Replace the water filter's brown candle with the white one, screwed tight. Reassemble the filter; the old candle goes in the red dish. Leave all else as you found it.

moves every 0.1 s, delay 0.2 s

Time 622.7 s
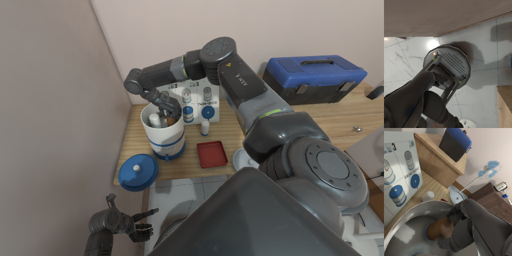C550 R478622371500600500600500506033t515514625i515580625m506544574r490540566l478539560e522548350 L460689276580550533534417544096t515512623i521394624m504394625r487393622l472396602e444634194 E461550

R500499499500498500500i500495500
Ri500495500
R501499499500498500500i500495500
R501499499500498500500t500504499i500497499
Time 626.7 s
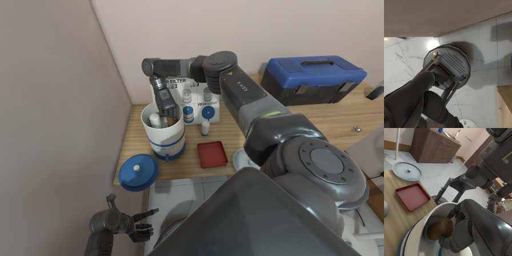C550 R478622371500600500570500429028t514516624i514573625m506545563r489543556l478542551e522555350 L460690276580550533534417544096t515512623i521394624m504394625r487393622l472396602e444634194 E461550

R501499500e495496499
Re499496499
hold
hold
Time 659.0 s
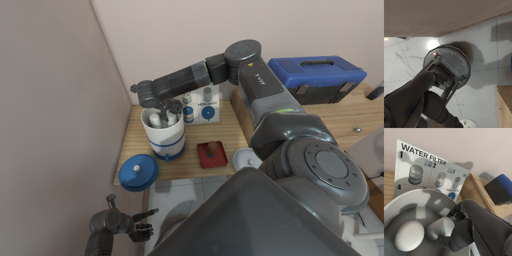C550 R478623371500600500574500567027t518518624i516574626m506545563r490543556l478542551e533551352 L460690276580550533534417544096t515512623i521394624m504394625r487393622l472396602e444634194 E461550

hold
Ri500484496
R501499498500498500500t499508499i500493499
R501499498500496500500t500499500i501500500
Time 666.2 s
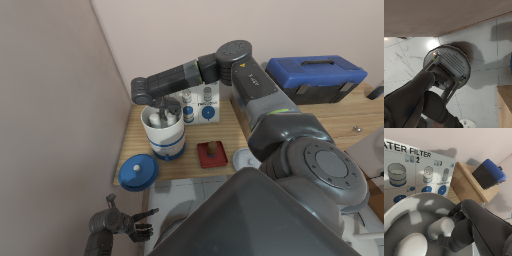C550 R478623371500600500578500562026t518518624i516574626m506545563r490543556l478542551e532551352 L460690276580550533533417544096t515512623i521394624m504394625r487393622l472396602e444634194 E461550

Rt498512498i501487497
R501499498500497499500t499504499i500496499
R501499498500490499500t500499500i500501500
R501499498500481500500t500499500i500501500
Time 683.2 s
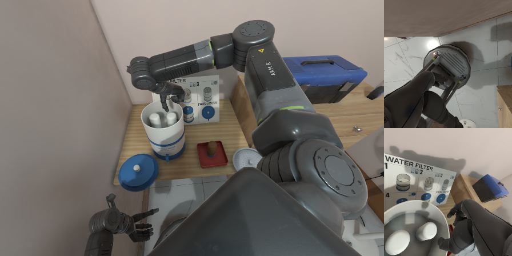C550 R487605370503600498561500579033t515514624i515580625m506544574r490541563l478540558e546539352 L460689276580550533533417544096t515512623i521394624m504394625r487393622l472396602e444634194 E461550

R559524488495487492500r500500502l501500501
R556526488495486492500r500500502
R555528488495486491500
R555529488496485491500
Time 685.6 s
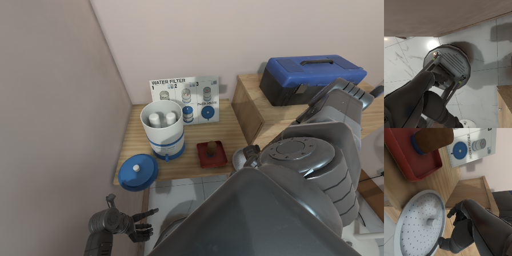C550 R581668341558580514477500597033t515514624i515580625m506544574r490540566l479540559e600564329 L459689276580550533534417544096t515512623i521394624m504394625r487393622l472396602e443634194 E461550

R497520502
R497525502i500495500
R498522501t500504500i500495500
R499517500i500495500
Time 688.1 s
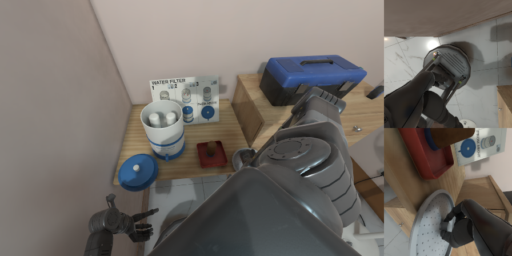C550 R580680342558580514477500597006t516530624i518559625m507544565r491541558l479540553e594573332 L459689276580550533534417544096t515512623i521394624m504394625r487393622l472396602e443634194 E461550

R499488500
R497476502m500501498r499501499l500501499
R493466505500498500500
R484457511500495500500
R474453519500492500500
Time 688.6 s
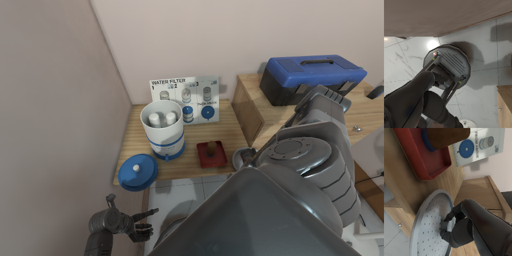C550 R580673343558580514476500597007t516531624i519560626m507545563r490542556l478541552e597568330 L459689276580550533534417544096t515512623i521394624m504394625r487393622l472396602e443634194 E461550

R466452525500490500500
R462454528500489500500
R461455530500487500500
R460456530500486500500
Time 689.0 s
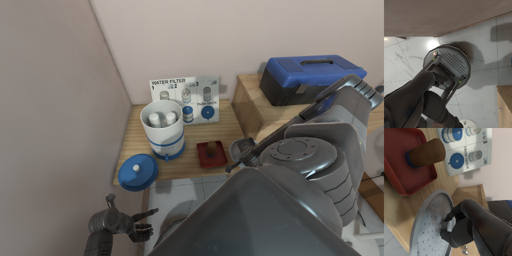C550 R570658350556580520467500594007t516531624i519560626m507545562r490542556l478542551e603558326 L459689276580550533534417544096t515512623i521394624m504394625r487393622l472396602e443634194 E461550

R460456531500486500500
R459457530500486500500t504524492r500501499
R459457531500485500500
R458457531500484500500
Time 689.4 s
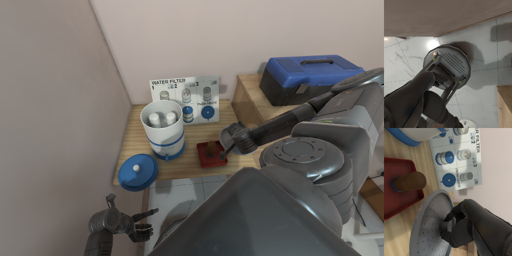C550 R556641361552580529451500587007t516531624i519560626m507545562r490542556l478542551e606554323 L459689276580550533534417544096t515512623i521394624m504394625r487393622l472396602e443634194 E461550

R458457531501484500500
R458458530501484500500
R456459528500483500500
R454460526500483500500t505524491
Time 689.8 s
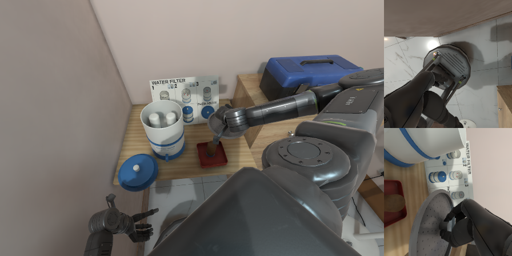C550 R540626373545580539435500576007t517531624i519560626m507545562r490543556l478542551e605554324 L459689276580550533534417544096t515512623i521394624m504394625r487393622l472396602e443634194 E461550

R452461523500484500500
R449461520500484500500
R447464516500484500500e475502524
R444466511501484500500e471500526
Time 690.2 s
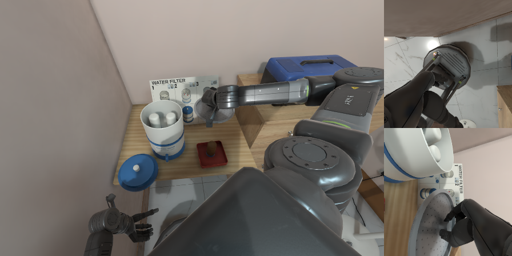C550 R523611382536580547420501560007t519531624i519560626m507545562r490543556l478542551e599556331 L459689276580550533534417544096t515512623i521394624m504394625r487393622l472396602e443634194 E461550

R441472503501485500500e467497527
R439478494500485500500e464501526
R439485484500486500500e463503524
R440493475500486501500e460503522
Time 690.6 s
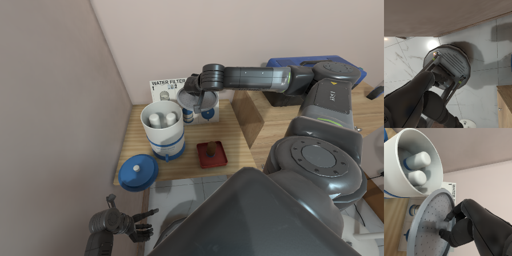C550 R502600386526580554410501543007t519531624i518560626m507545562r490543556l478542551e587556340 L459690276580550533534417544096t515512623i521394624m504394625r487393622l472396602e444634194 E461550

R441501469500487501500
R444507468500488500500t501524491
R452510472500491500500
R465516479500493500500
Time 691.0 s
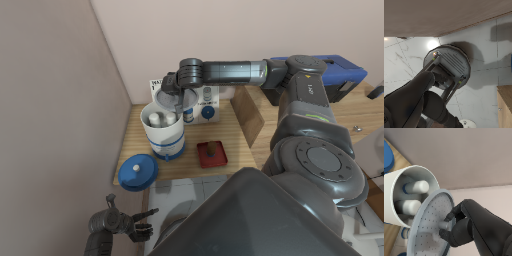C550 R480597377516580557404500527007t519531624i518560626m507545562r490543556l478542551e571556348 L459689276580550533534417544096t515512623i521394624m504394625r487393622l472396602e444634194 E461550

R480516487
R492509494500498501500
R498502498
hold
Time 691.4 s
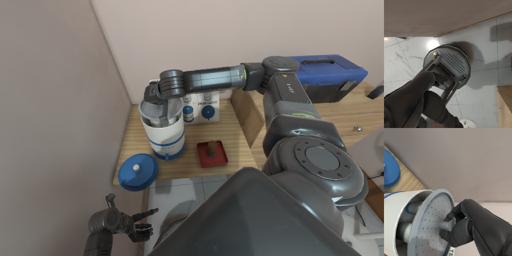C550 R468603370512580558402501519007t519531624i518560626m507545562r490543556l478542551e563560350 L460689276580550533534417544096t515512623i521394624m504394625r487393622l472396602e444634194 E461550

hold
R499499499
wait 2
R499499498
hold
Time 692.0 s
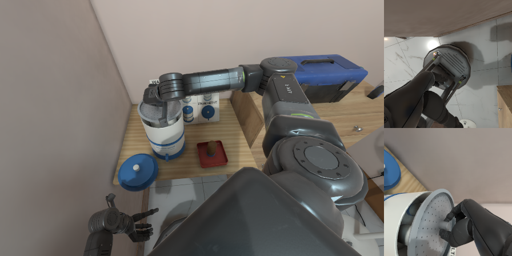C550 R468603370511580558402500519007t519531624i518560626m507545562r490543556l478542551e563560350 L459689276580550533534417544096t515512623i521394624m504394625r487393622l472396602e444634194 E461550

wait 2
R498510502501500498500
R497521504501500497500
R497525504501500497500
R498519502501500498500
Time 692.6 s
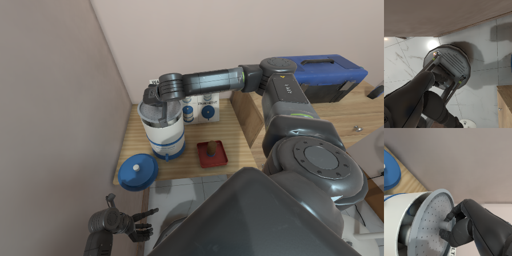C550 R467605370512580559402501519007t519531624i518560626m507545562r490543556l478542551e562561351 L459689276580550533534417544096t515512623i521394624m504394625r487393622l472396602e444634194 E461550

R499513500
R500510498
R500506498
hold
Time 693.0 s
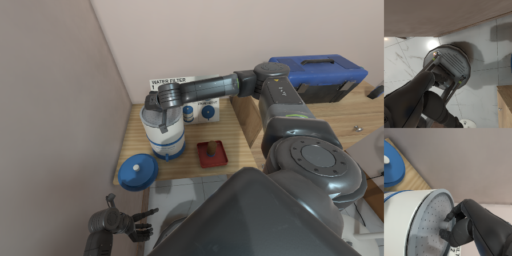C550 R467613371514579560402503519007t519531624i518560626m507545562r490543556l478542551e561564350 L460689276580550533534417544096t515512623i521394624m504394625r487393622l472396602e444634194 E461550

hold
Rt501518494i501481492
R499499500t501506498i500493498
R499498500t500499500i500501500
R500496500t500499500
R500491499t500499500i500502500
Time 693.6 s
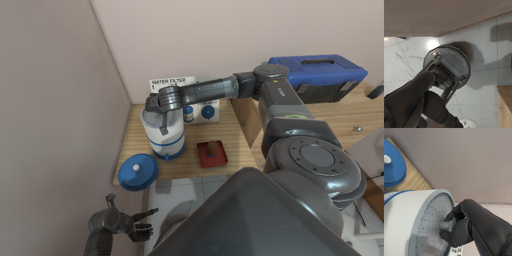C550 R467614371514579559402503519009t518529624i518561626m507545562r490543556l478542551e561564351 L459689276580550533534417544096t515512623i521394624m504394625r487393622l472396602e444634194 E461550

R500483499t500498500i500502500
R499474499t500495500i500506500m500500502r500499501l500499501
R498469497500499500500t498490500i499511500m500499506r500497503l500499504e499485501
R493469488500498500500t498486500i498515500m500499508r500498506l500499503e494486502
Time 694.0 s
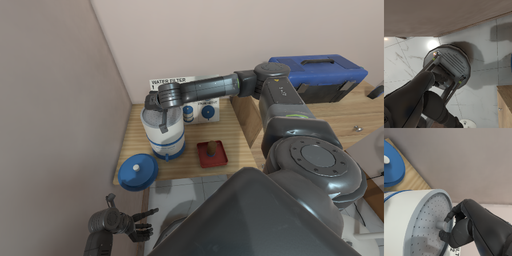C550 R467609371514579560402503519013t518527624i518565626m507545563r490542556l478541551e561562351 L459689276580550533534417544096t515512623i521394624m504394625r487393622l472396602e444634194 E461550

R486475476500497501500t498488500i498513500m500499507r500499504l501499505e486490503
R478490462500495500500i498508499m500500505r500500503l501499504e476498505
R473502452501493500500t499497500m500500504r500501504l501499504e468505505
R471513447501491500500e464510504
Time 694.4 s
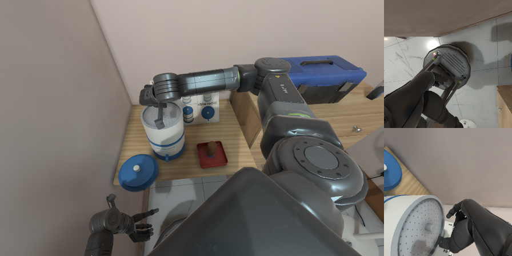C550 R462601362510579560401503514035t516512625i515581626m507543572r490540562l479539557e557560352 L459690276580550533534417544096t515512623i521394624m504394625r487393622l472396602e444634194 E461550

R471519448501491500500r500500502
R471527452501491500500r500500502
R472534457501490500500
R474541464501490501500r500500501
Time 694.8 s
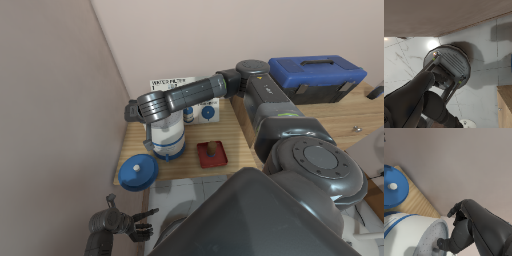C550 R452608345504578562400503504036t515511625i515582625m507543574r490540565l479539559e543564353 L459690276580550533534417544096t515512623i521394624m504394625r487393622l472396602e444634194 E461550

R475546470501489501500e475528492
R477551477501490501500e480528491
R479554482501490501500e485528490
R481557487501490501500e489530489
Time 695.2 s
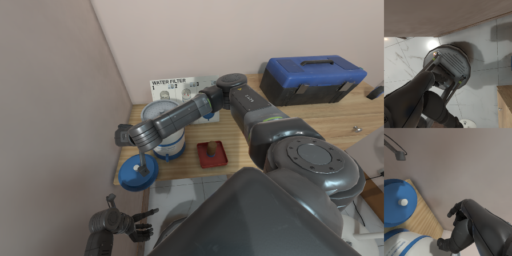C550 R443624334496577563400502491036t515511625i515582625m507543574r490540566l479539559e533575350 L460690276580550533534417544096t515512623i521394624m504394625r487393622l472396602e444634194 E461550

R483557490501490501500e491529488
R484559492501491501500
R486557493500492501500
R490549495500494501500
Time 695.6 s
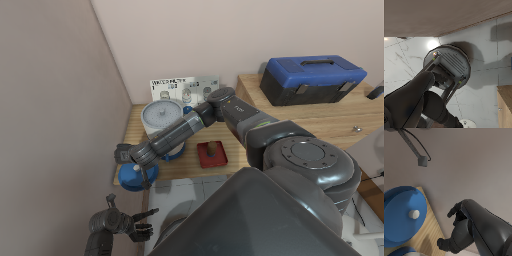C550 R435646329488577563402502479036t515511625i515582625m507543574r490540566l479539559e529586345 L460690276580550533534417544096t515512623i521394624m504394625r487393622l472396602e444634194 E461550

R495537497500495501500
R498521499
hold
hold
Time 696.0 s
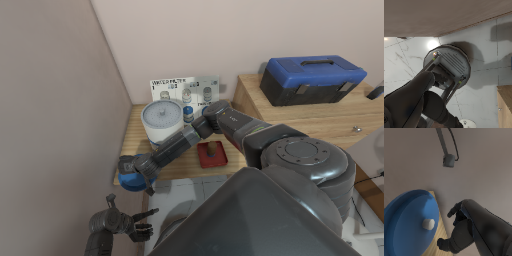C550 R432662328483576562404501472036t515511625i515582625m507543574r490540566l479539559e527594341 L460690276580550533534417544096t515512623i521394624m504394625r487393622l472396602e444634194 E461550

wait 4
R501499501
hold
hold
hold
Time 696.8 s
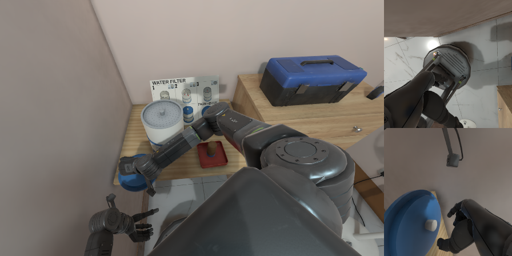C550 R433661328483576562404501472036t515511625i515582625m507543574r490540566l479539559e528594341 L460690276580550533534417544096t515512623i521394624m504394625r487393622l472396602e444634194 E461550

R501509499t500502500i500497500e499503498
R502519499t500505500i500495500e499508495
R503525499i500495500e499512492
R502521500t500504500i500495500e500511493
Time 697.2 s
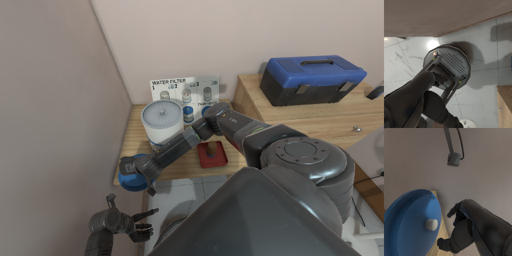C550 R433665328483576562404501472033t515513625i515579625m507543574r490540566l479539559e528595340 L460690276580550533534417544096t515512623i521394624m504394625r487393622l472396602e444634194 E461550

R501517500t500504500i500495500e499509494
R500513499t500504500i500495500
R500508499t500504500i500496500
Rt500504500i500496500
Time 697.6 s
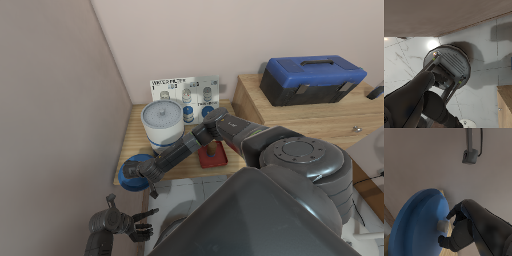C550 R433672328483576562404501472024t515519625i515572625m507543574r490540566l479539559e527599338 L460690276580550533534417544096t515512623i521394624m504394625r487393622l472396602e444634194 E461550

Rt500504500i500496500
Rt500505500i500496500
Rt500505500i500496500
Rt500505500i500496500
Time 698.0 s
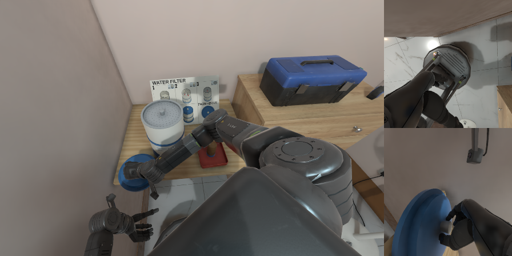C550 R433673328483576562404500472018t516523625i515568625m507543574r490540566l479539559e527600337 L460690276580550533534417544096t515512623i521394624m504394625r487393622l472396602e444634194 E461550

Rt500505500i500501500
Rt499501500i500499500
Rt500509498i501490498m500500499r500500499
R500495500t501515495i502482495m500500497r500500497l500500497
R500488500t501513496i502486496l501500497
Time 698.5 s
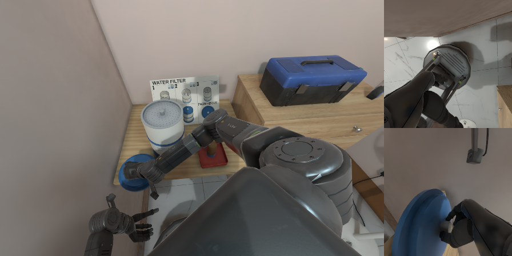C550 R433673328483576562404501472012t515528625i515567626m507543574r490540566l479539559e527600337 L460690276580550533534417544096t515512623i521394624m504394625r487393622l472396602e444634194 E461550

R500475500500501500500t501515496i502485496m500500497r500500497
R500462500m500500497r500500497l501501498
R499450499500503500500t501516495i503483495m500500497l500500498e500476514
R499440499500504500500t501519495i503481494m500500497r500500497l500500498e497470516
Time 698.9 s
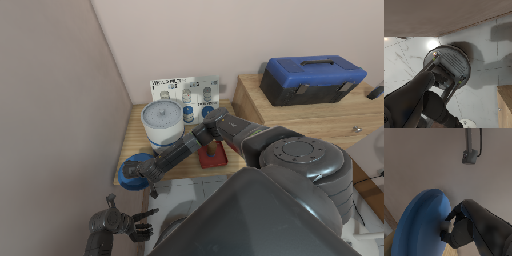C550 R433667328483577562404500473011t516528624i515565625m507544571r490540562l479539556e528596340 L460690276580550533534417544096t515512623i521394624m504394625r487393622l472396602e444634194 E461550

R499435499500505500500t501521493i503479492m500500497l500500498e495469515
R499433499500506500500t501523492i503477491m500500497r500501497l500501498e494469513
R499434498500506500500t502524492i504476491m500500497l500501498e492470511
R499432497500507500500m500500497e489469509
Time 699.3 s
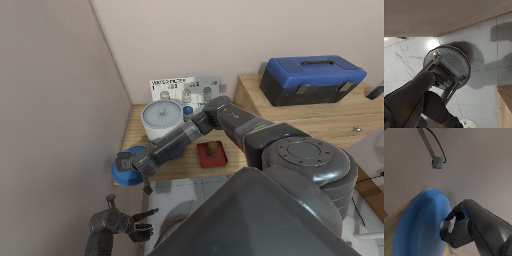C550 R433643328486577563402500479011t516529624i515565625m507544566r490540559l479540553e527585345 L460690276580550533534417544096t515512623i521394624m504394625r487393622l472396602e444634194 E461550

R499433497500507500500m500501498r499501498l500501499e486469507
R499433496500508500500e483468505
R502435498501508499500
R508438504501508499500m500501499r500502499l500501499
